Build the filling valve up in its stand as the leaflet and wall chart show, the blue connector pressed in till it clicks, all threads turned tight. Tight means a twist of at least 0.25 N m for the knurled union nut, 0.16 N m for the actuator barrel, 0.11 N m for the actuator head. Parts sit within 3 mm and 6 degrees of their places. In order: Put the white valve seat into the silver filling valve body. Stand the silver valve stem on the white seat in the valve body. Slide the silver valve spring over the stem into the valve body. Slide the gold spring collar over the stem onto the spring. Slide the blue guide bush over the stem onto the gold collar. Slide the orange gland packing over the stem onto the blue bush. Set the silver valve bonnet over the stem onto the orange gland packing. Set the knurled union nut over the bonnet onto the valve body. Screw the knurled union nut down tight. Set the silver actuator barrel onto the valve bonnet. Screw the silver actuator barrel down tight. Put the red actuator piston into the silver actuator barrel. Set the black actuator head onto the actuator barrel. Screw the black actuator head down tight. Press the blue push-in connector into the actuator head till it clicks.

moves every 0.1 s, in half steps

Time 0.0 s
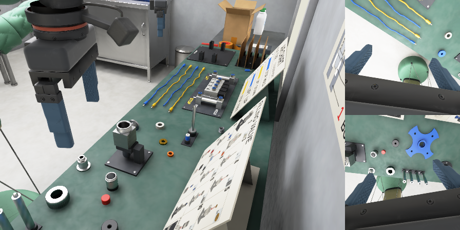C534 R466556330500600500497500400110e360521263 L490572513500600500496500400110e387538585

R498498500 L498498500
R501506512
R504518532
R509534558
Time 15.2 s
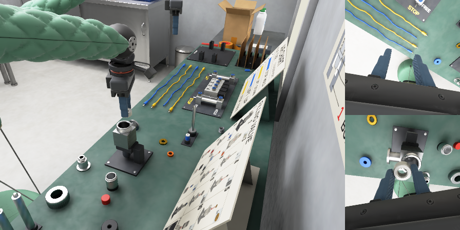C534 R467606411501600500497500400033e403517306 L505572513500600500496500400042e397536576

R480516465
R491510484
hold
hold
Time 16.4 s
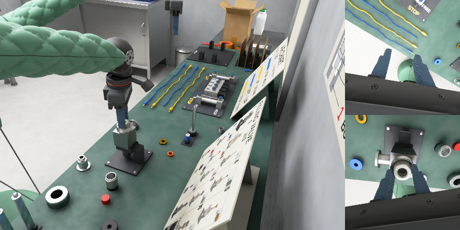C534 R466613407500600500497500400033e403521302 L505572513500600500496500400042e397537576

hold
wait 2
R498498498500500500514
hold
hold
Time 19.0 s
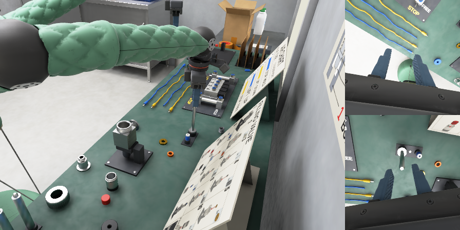C534 R523613440500600500497500400036e430539354 L505572513500600500496500400042e396536576

hold
hold
R498510500
R498522500
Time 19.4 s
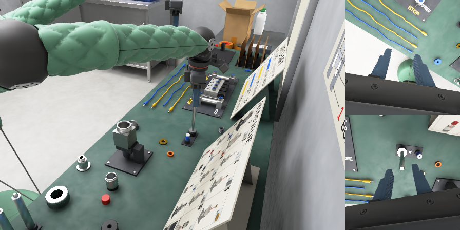C534 R523614440500600500497500400036e430539354 L505572513500600500496500400042e396536576

R498532498
R498532498
R496528498
R496522498
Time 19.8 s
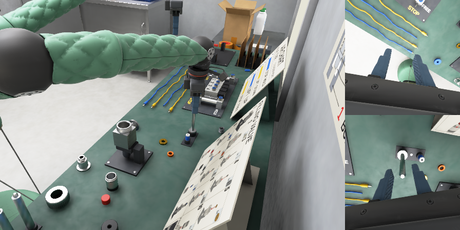C534 R523621440500600500497500400036e431543354 L505572513500600500496500400042e396536576

R498510498
hold
hold
R498496498500500500464
hold
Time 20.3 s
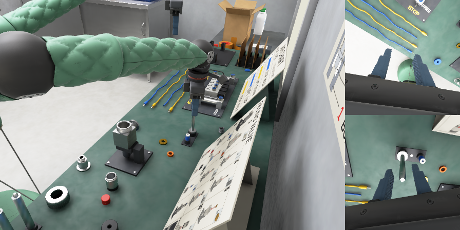C534 R523623440500600500497500400036e432544354 L505572513500600500496500400042e396536576

hold
hold
hold
hold
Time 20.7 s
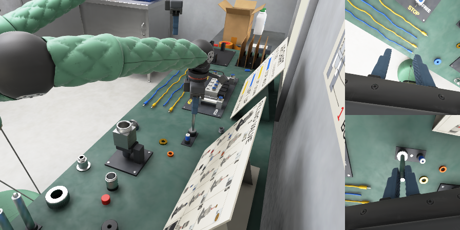C534 R523623440500600500497500400011e432544354 L505572513500600500496500400042e396536576

R498486498 L503504490
R496464498 L515520473
R492450494e495490512 L528538455
R479444487 L541554438e557518445
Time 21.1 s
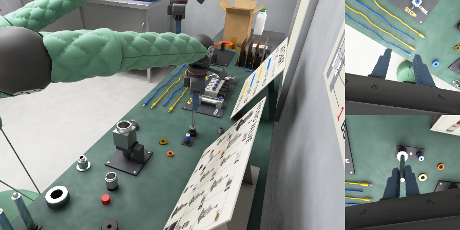C534 R523617440500600500496500400011e430541354 L509577508500600500496500400042e401538573

R461444476 L546562428e565520435
R442436465 L548566423e569528430
R428434456 L548566423e568536428
R422434454 L548566425e568538424
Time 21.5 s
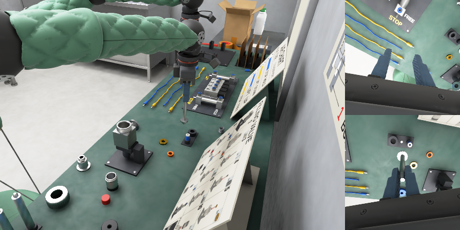C534 R514607435500600500497500400011e424530343 L518589495499600500496500400042e412541561

R420436454500500500500 L548566427e566540423
R418436454 L548566427e566544419
R417438452 L550566425e564546413
R415442452 L550568425e561550409
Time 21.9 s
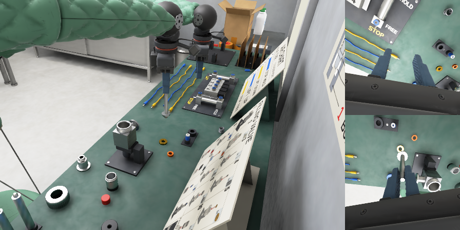C534 R496593424501600500496500400011e414519327 L530606477499600500496500400042e423547546

R413448450 L550568425e557552405
R411452448 L548566425e557556399
R409464447 L548566425e553562395
R411480448 L548566427e549564391
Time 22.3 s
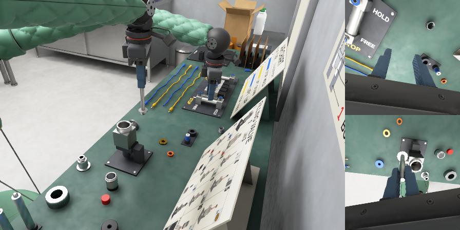C534 R478584413501600500496500400011e402512312 L541621462499600500496500400042e433556529

R422498456 L548572429e546572386
R446512469 L545570436e538572388
R471514483 L534566450e529566402
R488508497 L522556467
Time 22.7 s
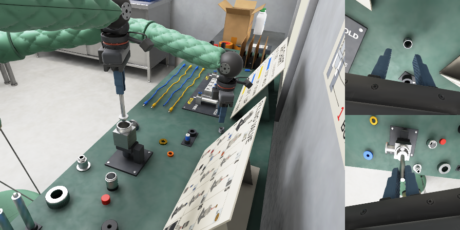C534 R466585406501600500496500400011e395511302 L550635449499600500496500400042e440567510

R494500502 L509532488
L500510496
hold
hold
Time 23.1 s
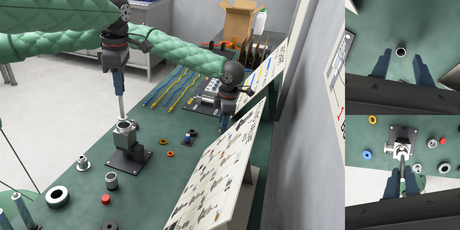C534 R465586406500600500496500400011e395511302 L552642446499600500496500400042e441570507

hold
hold
L498498502
R498496504
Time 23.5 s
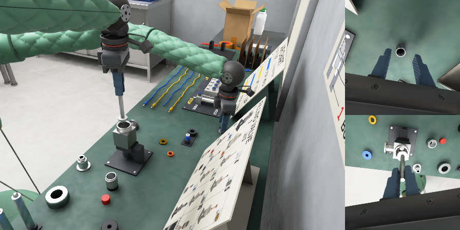C534 R465586406500600500496500400011e395511302 L553642446499600500496500400042e441570507

R498496506
hold
hold
hold
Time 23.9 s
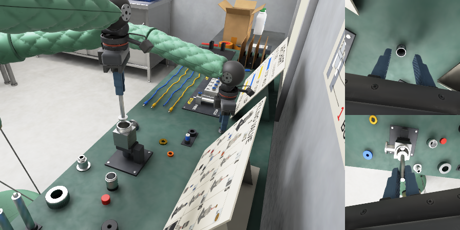C534 R466586407500600500496500400011e395511303 L553642446500600500496500400042e441570507

R498508500
R498518500
R498526500
R498530502
